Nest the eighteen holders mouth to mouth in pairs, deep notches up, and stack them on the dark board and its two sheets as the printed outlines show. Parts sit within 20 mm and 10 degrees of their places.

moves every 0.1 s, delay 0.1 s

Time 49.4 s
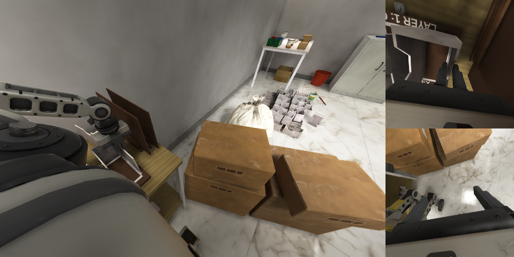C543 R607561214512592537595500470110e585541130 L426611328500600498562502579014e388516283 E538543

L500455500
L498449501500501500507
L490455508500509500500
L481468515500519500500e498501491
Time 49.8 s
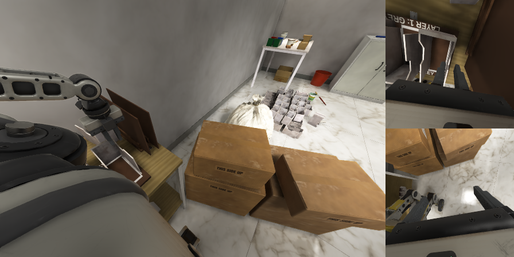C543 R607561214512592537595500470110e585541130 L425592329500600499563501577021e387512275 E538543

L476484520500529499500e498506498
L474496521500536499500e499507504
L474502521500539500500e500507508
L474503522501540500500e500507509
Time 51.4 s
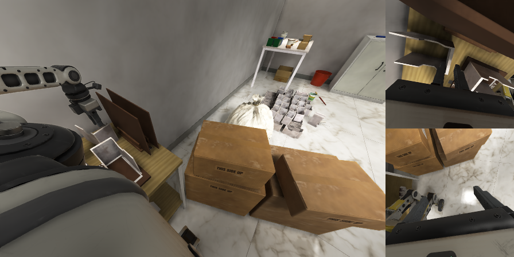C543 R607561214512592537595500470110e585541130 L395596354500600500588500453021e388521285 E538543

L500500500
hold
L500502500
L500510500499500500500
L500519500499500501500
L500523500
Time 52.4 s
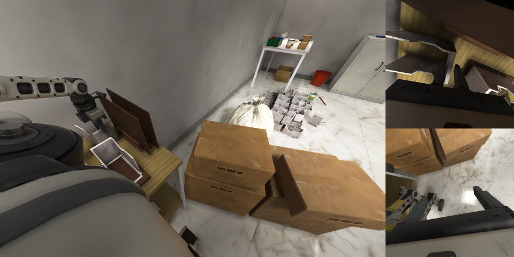C543 R607561214512592537595500470110e585541130 L395607354499600500588500453021e389523289 E538543

L500502500
L500501500
L500500500500500500479
hold
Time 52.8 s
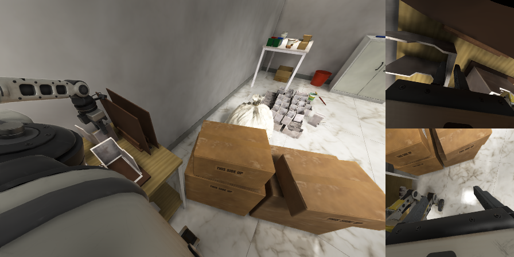C543 R607561214512592537595500470110e585541130 L395608354499600500588500453015e389523289 E538543

hold
hold
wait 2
L500489500
L500478500
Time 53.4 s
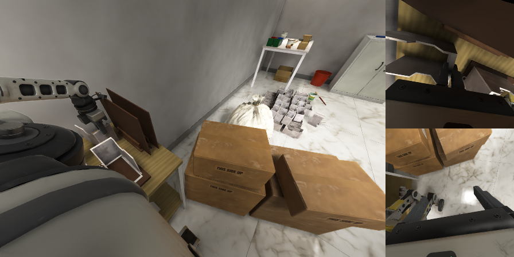C543 R607561214512592537595500470110e585541130 L395608354500600499588500453008e389523288 E538543

L500468500
L501462499
L503457495
L507455490e496493484
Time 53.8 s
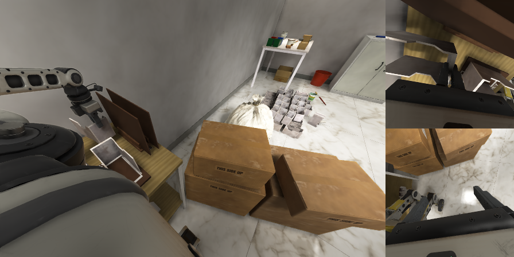C543 R607561214512592537595500470110e585541130 L395596354500600500588500453008e388520285 E538543

L512459484e496493481
L515465480e496493479
L513473481
L510481486
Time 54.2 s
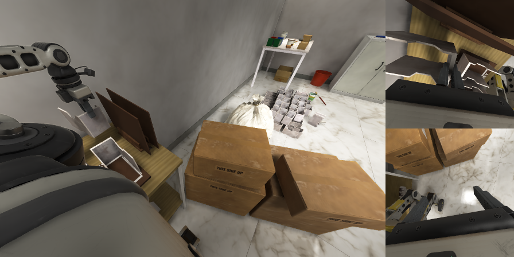C543 R607561214512592537595500470110e585541130 L399578348499600500588501453008e386517277 E538543

L505491493
hold
L500500500
hold
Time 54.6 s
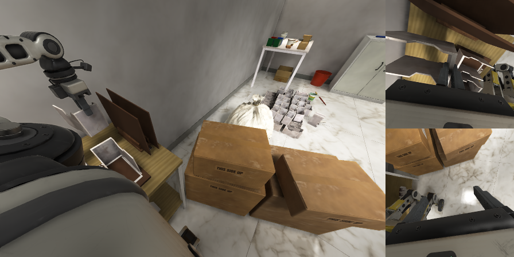C543 R607561214512592537595500470110e585541130 L402573344500600499588500453008e386516274 E538543

hold
B495500500
B485500500
B473500500
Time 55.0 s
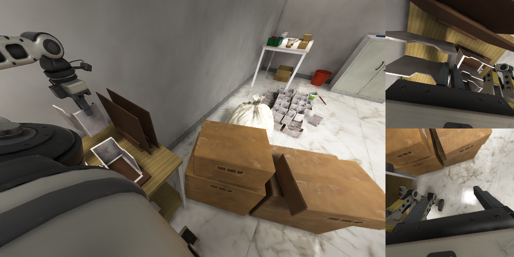C543 R607561214511592537596500470110e585541130 L402573344499600499588500453008e386516273 E538543

B463500500
B455500500
B447500500
B441500500
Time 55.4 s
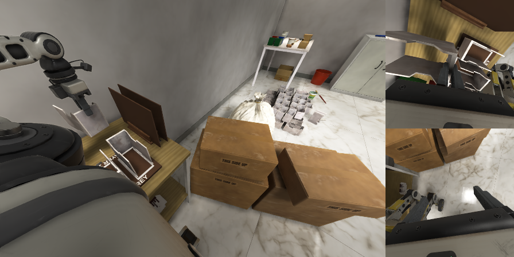C543 R607561214511592537596500470110e587541132 L402573344500600499588500453008e388516276 E538543

B436500499
B433500499
B432500500
B434500500
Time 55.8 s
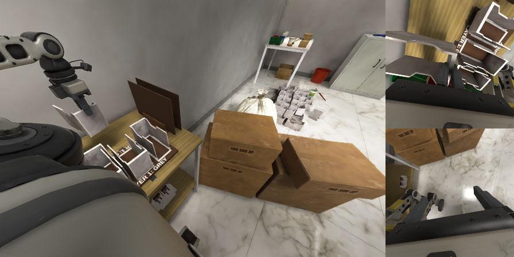C543 R607561214512592537595500470110e585541130 L402573344500600499588500453008e386516274 E538543

B437500500
B441500500
B446500500
B453500499
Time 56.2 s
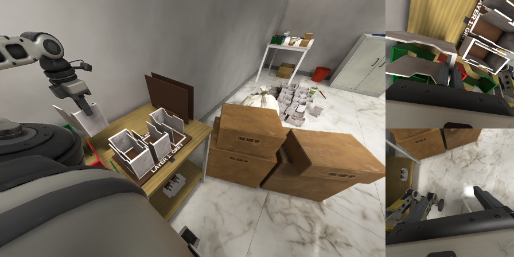C543 R607561214512592538595500470110e587541133 L402573344500600500588500453008e388516276 E538543

B462500499
B472500500
B483500500
B493500501
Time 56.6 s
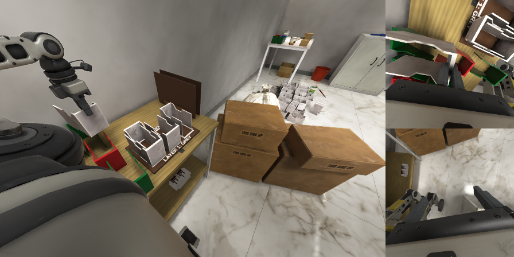C543 R607561214512592538595500470110e585541130 L402573344500600500588500453008e386516274 E538543

B499500511
B501500528
R500500501 B501500544
L498500499 B500500551
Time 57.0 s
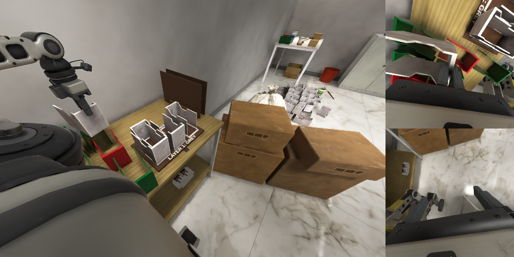C543 R607561214512592538596500470110e584541128 L402573344500600499588500453008e387516276 E538543

B499500547
B499500532
L501499500 B500500513
R500500499 L502499501
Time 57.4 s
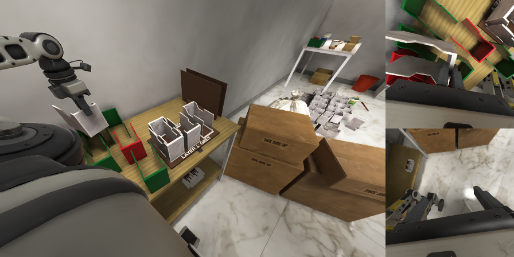C543 R607561214512592537595500470110e586541130 L402573344500600500588500453008e386516274 E538543

hold
hold
hold
hold
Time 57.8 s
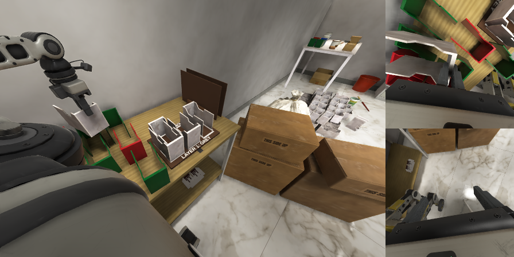C543 R607561214512592537595500470110e585541130 L402573344500600499588500453008e386516274 E538543

L516499503500501500500
L532498507500503500500
L545497509500504501500
L550497510500504500500
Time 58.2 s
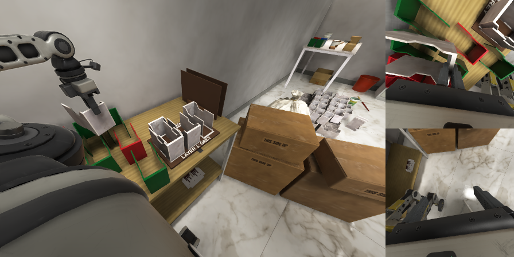C543 R607561214512592537595500470110e585541130 L414573346499600499587500450008e387516280 E538543

L553497511500505500500
L553497511500505500500
L553497511501505500500
L553497511501505499500
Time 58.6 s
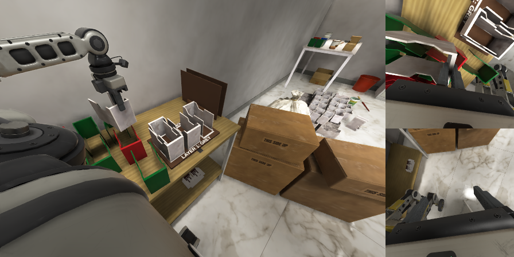C543 R607561214512592537595500470110e585541130 L434572350499600499583501445008e391520291 E538543

L553497511500505499500
L553497511500504500500
L552497511501504500500
L552497511501505500500
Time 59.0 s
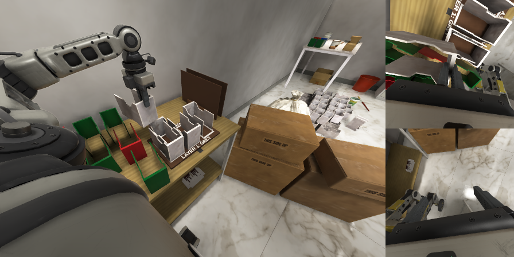C543 R607561214512592537595500470110e585541130 L457571355499600499579500439008e400529308 E538543

L553497511500505500500e542519536
L553497512500505500500
L553497511501505500500
L553498510500504499500e545502523
